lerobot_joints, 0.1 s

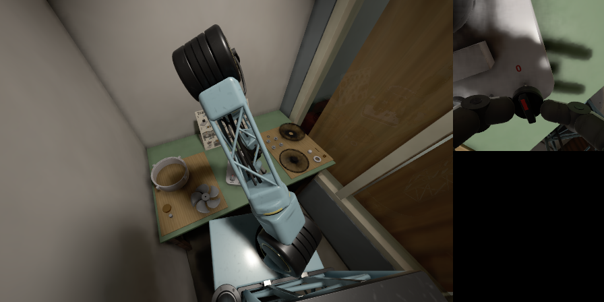R joints -35 40 -40 141 70 24 59, 447 -25 868, -4 -5 -100, -60 -80 6, 25, tips 0 -26 158, 30 104 171, 0 22 160, -30 105 171. Torso joints 556. Base. Camera 16 192 1701, 61 -10 -78, -16 -99 0
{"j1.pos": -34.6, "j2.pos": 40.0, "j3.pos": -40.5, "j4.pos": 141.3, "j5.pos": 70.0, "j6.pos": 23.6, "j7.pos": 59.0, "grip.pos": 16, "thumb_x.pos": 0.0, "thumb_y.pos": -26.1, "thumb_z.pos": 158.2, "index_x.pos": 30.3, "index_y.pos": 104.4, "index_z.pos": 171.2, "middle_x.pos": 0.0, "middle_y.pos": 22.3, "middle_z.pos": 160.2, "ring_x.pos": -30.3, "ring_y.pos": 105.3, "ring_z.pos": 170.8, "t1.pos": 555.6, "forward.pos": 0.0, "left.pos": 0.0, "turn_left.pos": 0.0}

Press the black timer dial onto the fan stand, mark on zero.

{"j1.pos": -33.4, "j2.pos": 40.1, "j3.pos": -38.9, "j4.pos": 141.3, "j5.pos": 71.4, "j6.pos": 22.5, "j7.pos": 57.6, "grip.pos": 7, "thumb_x.pos": 0.0, "thumb_y.pos": -16.6, "thumb_z.pos": 154.2, "index_x.pos": 30.3, "index_y.pos": 99.4, "index_z.pos": 174.2, "middle_x.pos": 0.0, "middle_y.pos": 7.8, "middle_z.pos": 153.2, "ring_x.pos": -30.3, "ring_y.pos": 99.8, "ring_z.pos": 173.9, "t1.pos": 555.1, "forward.pos": 0.2, "left.pos": 0.0, "turn_left.pos": 0.0}
